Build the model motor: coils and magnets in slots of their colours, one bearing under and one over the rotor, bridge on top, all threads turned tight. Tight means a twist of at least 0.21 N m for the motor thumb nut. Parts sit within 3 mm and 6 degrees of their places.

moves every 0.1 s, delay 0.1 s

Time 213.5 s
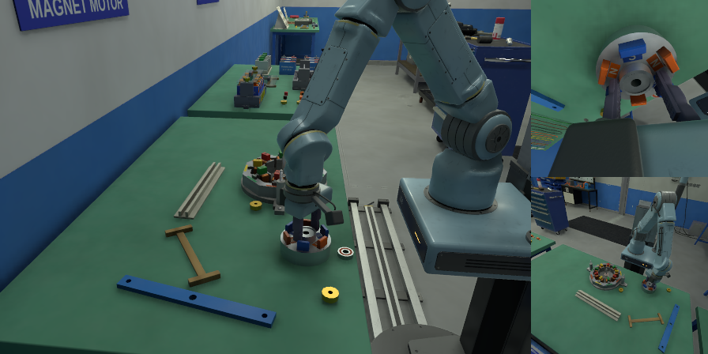C525 R516616419500600500567500574046e557497442

R500501500500500500460
R500501500500500500460
R500500500500500500460
R500500500500500500490
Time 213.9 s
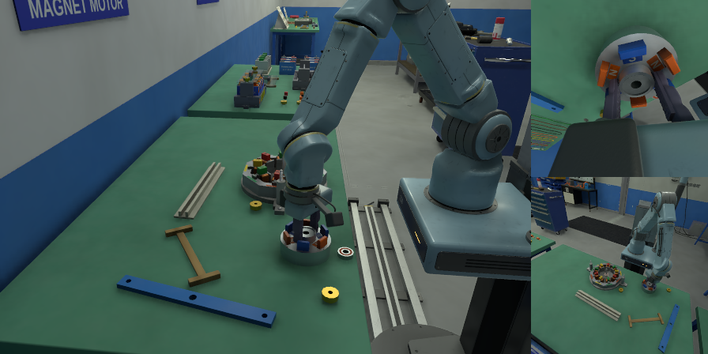C525 R516616419500600500567500574042e557497442

R500500500500500500490
R500500500500500500490
R500497500
R500492500
R499479503
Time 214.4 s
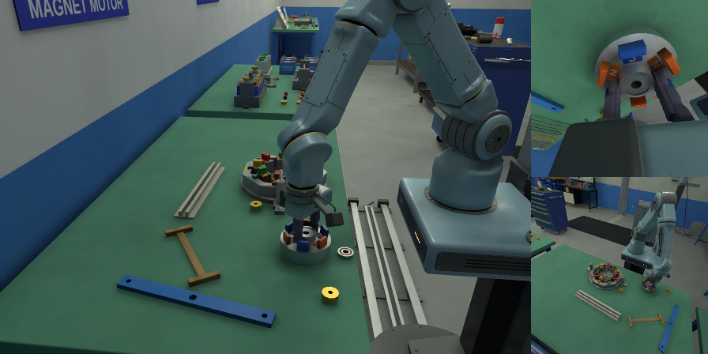C525 R516616419500600500567500574042e557497442

R499466509
R498456522500499500500
R496450535500498500500
R495449549500498500500
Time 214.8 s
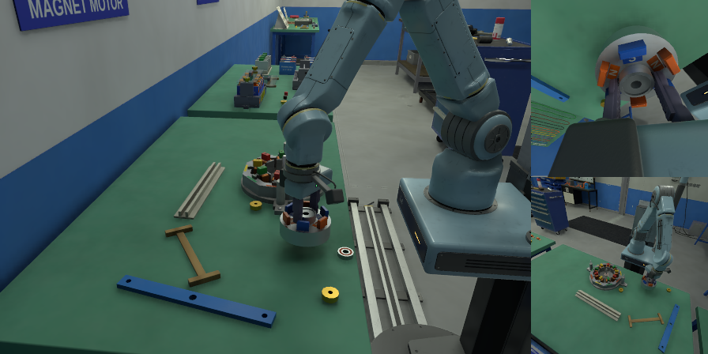C525 R516604424500600500567500574042e564490448

R494455557500497500500
R494467561
R493479562501498500500
R493489562501497500500
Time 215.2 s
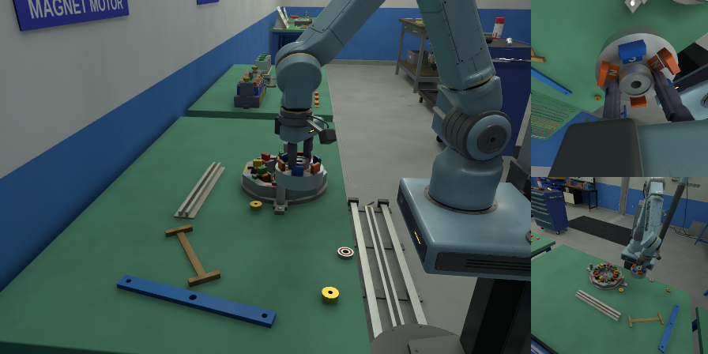C525 R514585447500600500564500577042e575482463

R493495563501497500500
R494497562500498499500
R495499559500498499500
R495506554501498500500
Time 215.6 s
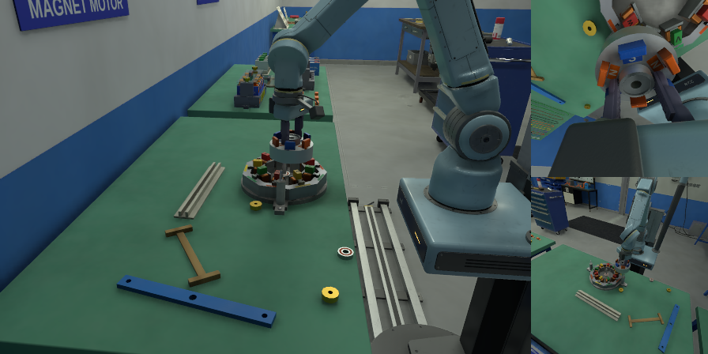C525 R511583475500600499561500579042e576481473

R495514547501498500500
R496517533
R498516520501499500500
R500511509
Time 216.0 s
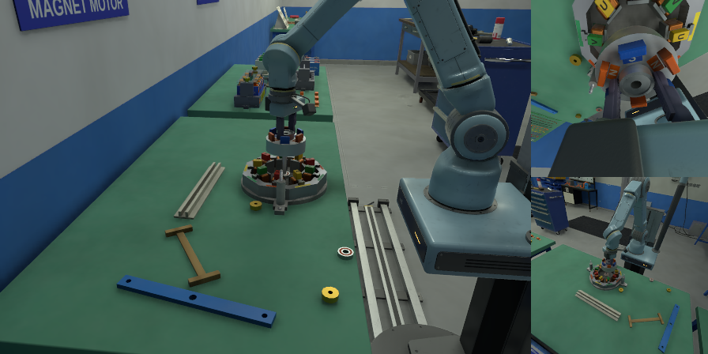C525 R509589495500600499559500581042e570485482

R500504502
hold
hold
hold
